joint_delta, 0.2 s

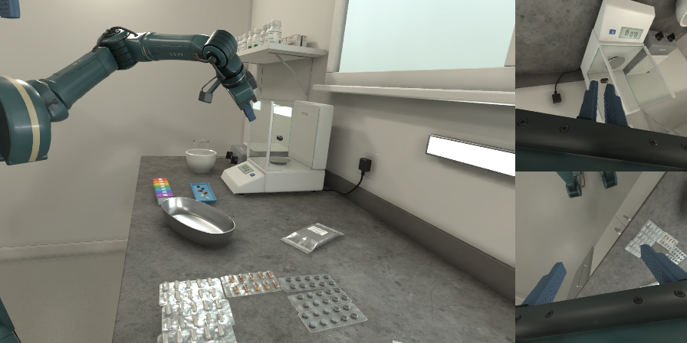R joints 151 0 -108 60 151 -108 60, 351 29 412, 0 0 -100, 0 100 0, 110. L joints 9 124 -7 96 -101 89 -131, 349 647 276, 3 71 -71, -75 48 45, 11. Torso joints 366. Camera 760 -114 350, -43 87 -26, 89 46 8

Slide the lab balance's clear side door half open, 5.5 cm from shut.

R499500500499500499500500 L401490510421434450560495
